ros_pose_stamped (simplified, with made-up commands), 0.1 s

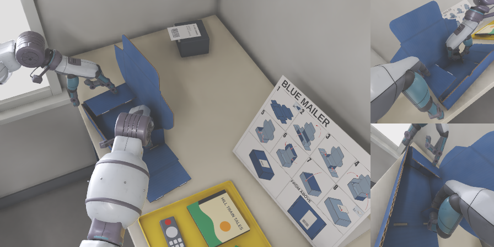R 722 36 35, 27 -5 -96, 50 86 9, 0, tips 23 40 132, 29 58 133, 9 57 78. L 655 244 87, 11 -16 -98, -91 37 -17, 76, tips 21 7 153, 21 -125 154, 8 -54 93. Base. Camera 300 -715 1141, 38 50 -77, 80 -61 0
right_pose: {position: {x: 0.7220, y: 0.0356, z: 0.0350}, orientation: {x: 0.262, y: 0.955, z: 0.012, w: 0.136}}
right_gripper: {position: 0.0000}
right_thumb: {thumb_x: 0.0227, thumb_y: 0.0398, thumb_z: 0.1316}
right_index: {index_x: 0.0293, index_y: 0.0584, index_z: 0.1328}
right_middle: {middle_x: 0.0087, middle_y: 0.0569, middle_z: 0.0780}
left_pose: {position: {x: 0.6547, y: 0.2436, z: 0.0869}, orientation: {x: -0.551, y: 0.829, z: -0.098, w: 0.004}}
left_gripper: {position: 0.0762}
left_thumb: {thumb_x: 0.0210, thumb_y: 0.0067, thumb_z: 0.1531}
left_index: {index_x: 0.0209, index_y: -0.1253, index_z: 0.1536}
left_middle: {middle_x: 0.0082, middle_y: -0.0545, middle_z: 0.0933}
base: {forward: 0.0000, left: 0.0000, turn_left: 0.000}

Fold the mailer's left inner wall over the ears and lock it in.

right_pose: {position: {x: 0.7209, y: 0.0369, z: 0.0234}, orientation: {x: 0.261, y: 0.956, z: 0.013, w: 0.135}}
right_thumb: {thumb_x: 0.0267, thumb_y: 0.0544, thumb_z: 0.1261}
right_index: {index_x: 0.0312, index_y: 0.0464, index_z: 0.1242}
right_middle: {middle_x: 0.0087, middle_y: 0.0562, middle_z: 0.0789}
left_pose: {position: {x: 0.6542, y: 0.2435, z: 0.0814}, orientation: {x: -0.550, y: 0.830, z: -0.091, w: -0.003}}
left_gripper: {position: 0.0611}
left_thumb: {thumb_x: 0.0210, thumb_y: 0.0062, thumb_z: 0.1527}
left_index: {index_x: 0.0219, index_y: -0.1163, index_z: 0.1566}
left_middle: {middle_x: 0.0088, middle_y: -0.0545, middle_z: 0.0934}
